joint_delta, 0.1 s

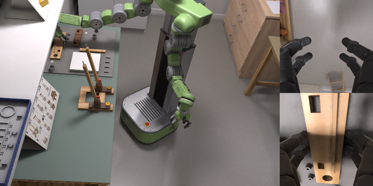R joints 33 63 -8 44 132 131 134, 579 -522 27, -7 5 -100, 82 -57 -9, 71, tips 18 -43 147, 18 44 147, -18 44 147, -18 -43 147. L joints 62 -31 71 72 120 147 30, 241 502 -12, 0 0 -100, -88 47 0, 59, tips 19 38 146, 18 -38 146, -18 -38 146, -18 38 146. Torso joints 622. Base. Camera 1225 1184 1579, -44 -49 -76, -81 57 10

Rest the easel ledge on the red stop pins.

R500501500499500500500494t500502500i500493500m500493500r500506500 L500500500500500500500501t500500500i500499500m500500500r500501500 B500500500
